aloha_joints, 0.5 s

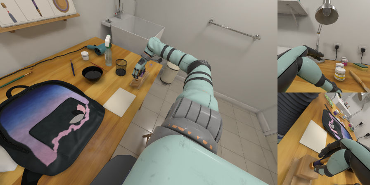R joints 4 86 5 79 156 -104 -61, 388 -523 93, 1 0 -100, 17 98 1, 20, tips 12 23 105, 20 55 105, 6 55 105. L joints -48 52 25 125 46 16 58, 342 449 119, 74 -52 -43, -67 -62 -41, 81, tips 13 10 103, 18 -89 104, 3 -89 105. Torso joints 169. Base. Head -55 43. Camera 152 -69 530, 26 -60 -76, -80 -57 18
[-0.836, 0.907, 0.437, 2.179, 0.810, 0.275, 1.011, 1.00, 0.013, 0.010, 0.103, 0.018, -0.089, 0.104, 0.003, -0.089, 0.105, 0.062, 1.495, 0.082, 1.375, 2.728, -1.807, -1.073, 0.24, 0.012, 0.023, 0.105, 0.020, 0.055, 0.105, 0.006, 0.055, 0.105, 0.169, 0.000, 0.000, 0.000, -0.960, 0.749]

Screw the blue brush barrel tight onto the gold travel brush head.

[-0.837, 0.908, 0.437, 2.179, 0.809, 0.277, 1.011, 1.00, 0.013, 0.010, 0.103, 0.018, -0.089, 0.104, 0.003, -0.089, 0.105, 0.200, 1.496, -0.033, 1.319, 2.789, -1.974, -1.115, 0.24, 0.012, 0.023, 0.105, 0.020, 0.055, 0.105, 0.006, 0.055, 0.105, 0.169, 0.000, 0.000, 0.000, -0.959, 0.748]
